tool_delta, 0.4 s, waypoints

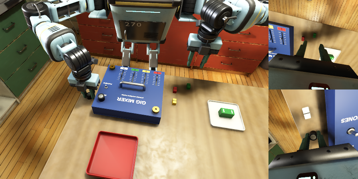R -188 576 457, 0 100 0, 99 0 -17, 26. L 263 445 526, -1 100 0, 98 1 -19, 42. Base. Camera 1420, 2 76 65, 100 -2 0

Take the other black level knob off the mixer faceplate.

R500500498500501500516 L500500500
